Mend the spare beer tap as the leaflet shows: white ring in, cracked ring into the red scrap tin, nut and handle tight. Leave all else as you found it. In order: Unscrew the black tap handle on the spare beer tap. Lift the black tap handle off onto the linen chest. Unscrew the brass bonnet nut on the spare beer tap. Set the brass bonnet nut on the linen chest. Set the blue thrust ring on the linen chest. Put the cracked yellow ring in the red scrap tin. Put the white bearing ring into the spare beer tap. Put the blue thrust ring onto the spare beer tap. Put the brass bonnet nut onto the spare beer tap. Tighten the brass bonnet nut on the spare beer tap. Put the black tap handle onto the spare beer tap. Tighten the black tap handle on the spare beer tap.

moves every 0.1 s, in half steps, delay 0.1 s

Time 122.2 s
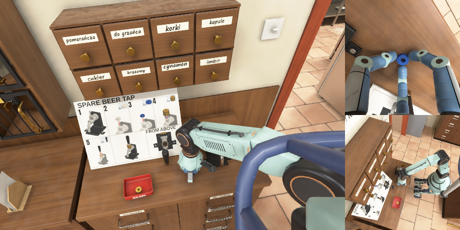C544 R506683350501600500409501459024t500480647i517510646m483510646e562587294

Rt500505500i496497500m504498500
Rt500505500i499499500m504498500
Rt500503498i497498498m503498498
Rt500503498i496497498m504498498
hold
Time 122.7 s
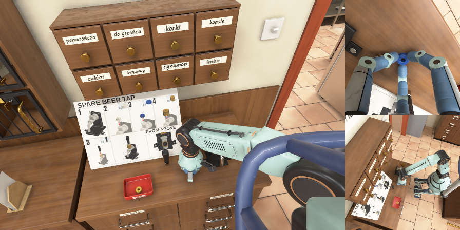C544 R506683350501600500409501459019t500483647i516509647m485509647e562587294

Ri496498498
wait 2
R498484499
R498460499
R500424500
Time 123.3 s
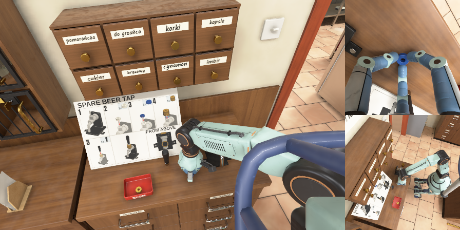C544 R505682350501600500409501459019t500483646i515509646m485509646e562587294

R500398500
R502384501
R507382504
R527386515
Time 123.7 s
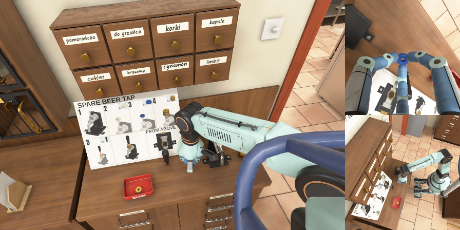C544 R505662350500600501409500459019t500483646i515509646m485509646e566584290

R550400528
R576430545
R594460555
R601480559
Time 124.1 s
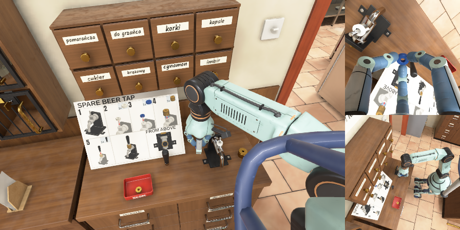C544 R515641356500600500409500459019t500483646i515509646m485509646e570583289

R594496555
R562516536
R526532517
R507526504
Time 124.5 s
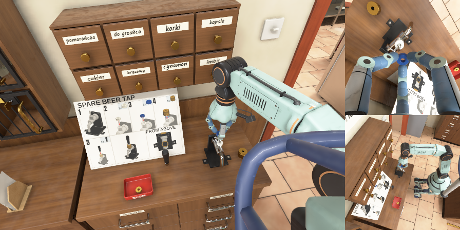C544 R534640367500600500409500459019t500483646i515509646m485509646e573583290

hold
hold
hold
R500510500
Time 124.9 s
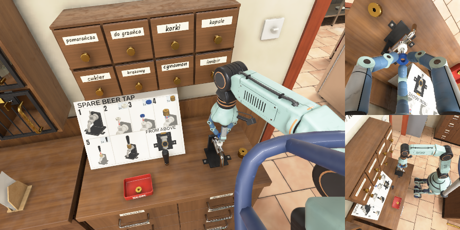C544 R535643367501600500409500459019t500483646i515509646m485509646e574583290

R502520501
R501526503
R500528500
R500530500
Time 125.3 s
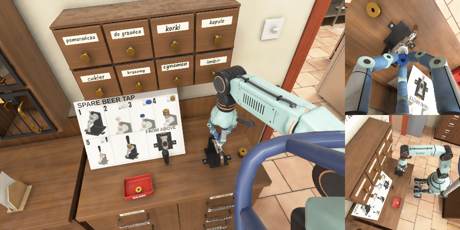C544 R535647367501600500409501459019t500483646i515509646m485509646e574583290

R500528500
R500516500
R500506500
hold
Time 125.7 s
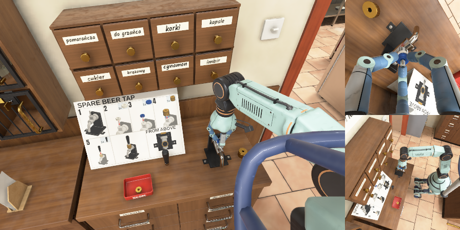C544 R535652367501600500409501459019t500483646i515509646m485509646e574583290

hold
Rt500501499i499499499m502499499
Rt500501500i499500500m501500500
Rt500498500i502501500m498501500
Rt500496500i504502500m496502500
Rt500488500i510505500m490505500
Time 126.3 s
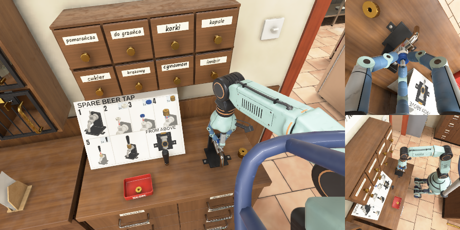C544 R535652367501600500409501459020t500482647i516510646m484510647e574583290

Rt500487500i510506500m490506500
Rt500491500i508504500
hold
hold
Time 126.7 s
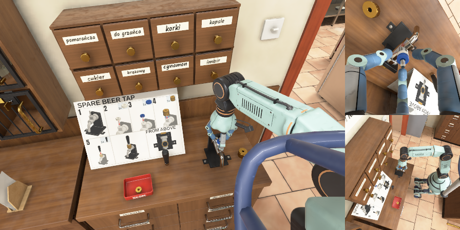C544 R535652367501600500409501459043t500470647i525515646m475515647e574583290

hold
R500486500
R500464500499502502500
R510444501499508502500
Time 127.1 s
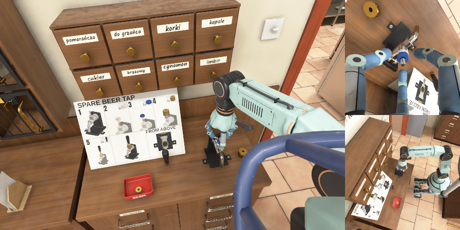C544 R535650367500600500409500459046t500469647i527515646m473516647e574583290

R532430504500512500500
R564446510500514500500
R598486516500514500500
R609534520501514498500
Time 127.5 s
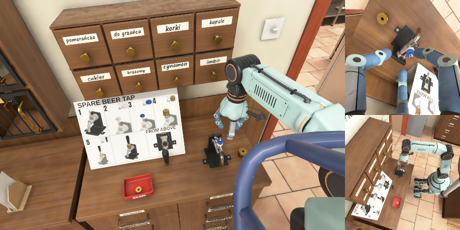C544 R545638369499600500405499468046t500469647i527515646m473516647e576582289

R595574518501516498500
R565600512501516498500
R534614506501514498500
R512604502501512498500
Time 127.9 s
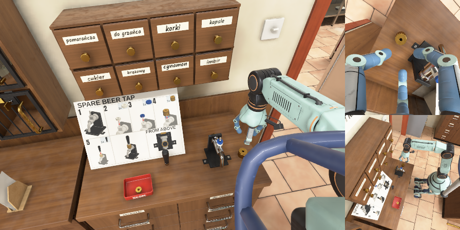C544 R562655372500600500402500478046t500469647i527515646m473516647e579581288

R503576499500508500500
R501544498500506500500
R500520500
hold
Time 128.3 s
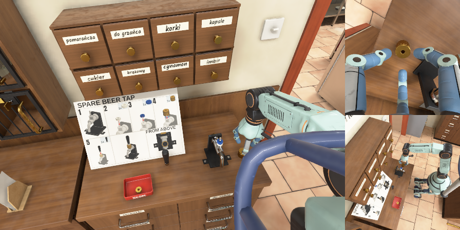C544 R563669372500600500401500484046t500469647i527515646m473516647e579582291

hold
hold
R498512499
R498528499
R500536500
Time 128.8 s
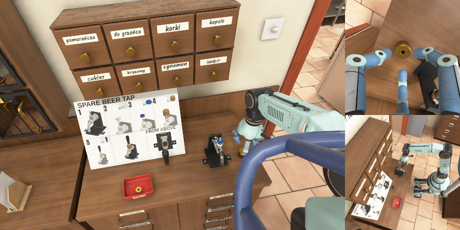C544 R563670372500600500401500484046t500469647i527515646m473516647e579582291

R500538500
R500536500
R498530499
R500516500
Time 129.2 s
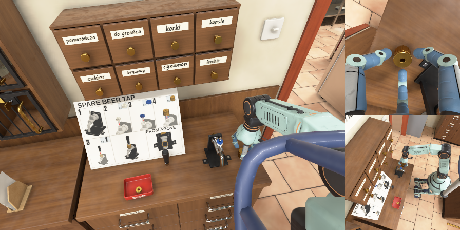C544 R563678372500600500401500484046t500469647i527515646m473516647e578583294

R500506500
hold
hold
Rt500505500i496498500m504497500
hold
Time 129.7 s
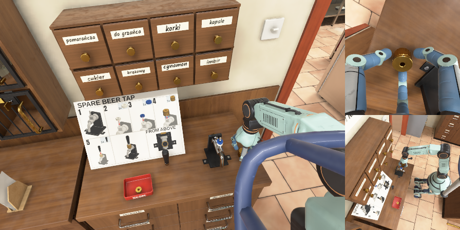C544 R563681372500600500401500484046t500469647i527515646m473516647e578584294

Rt500505500m504497500
Rt500505500i496498500m504497500
Rt500505500i496498500m504498500
Rt500502500m505498500
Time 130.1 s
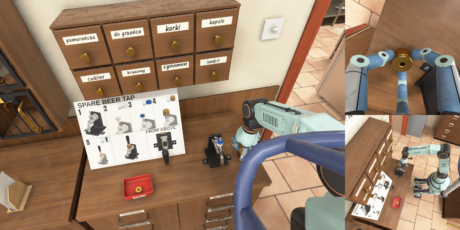C544 R563681372500600500401500484036t500475647i523513646m477513647e578584294

Rt500499500i499499500m505498500
Rt500504498i496498498m504497498
Rt500509496i490494496m509494495
Rt500511496i488493495m511494494
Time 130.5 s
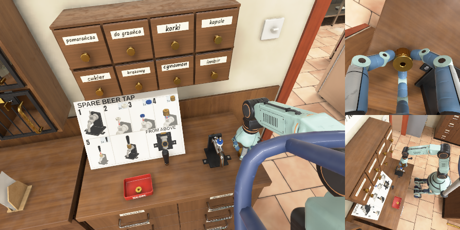C544 R563681372500600500401500484032t500476647i522512647m480511647e578584294

R500496500
R500480500500498500500m510494495
R501460498500494500500
R501430498500482500500m510493495
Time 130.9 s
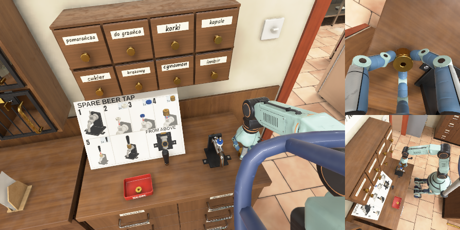C544 R563679372500600500401500484029t500478646i521512646m481511646e578583294

R500406500500470500500t500510496i488493494m511492494
R500392500500462500500t500512495i486492493m512491493
R496388499500458500500t500513495i484491493m514491493
R480388496500454500500i485491493m514491493
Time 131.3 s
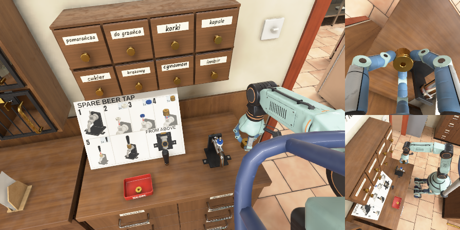C544 R563661372500600500407500465029t500478646i520512646m481511646e579581289

R460396494500452500500
R430424488500452500500
R406454485500452500500
R396478484498456499500
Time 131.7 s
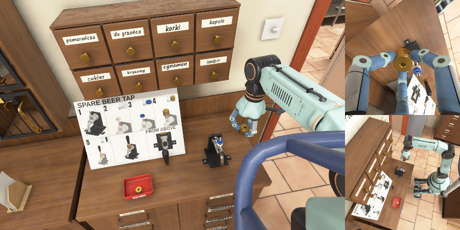C544 R554639370500600501425500434029t500478646i520511646m481511646e578581287

R404496484498462499500
R438518489499470502500
R475530494499480502500
R494522498499490502500
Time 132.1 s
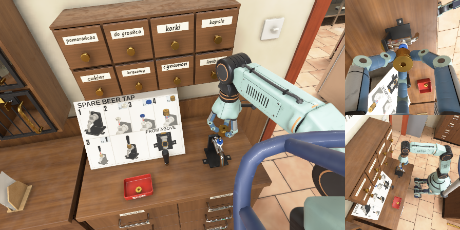C544 R535638367501600500447501415029t500478646i520511646m481511646e574582290

hold
hold
hold
R501512503500498500500
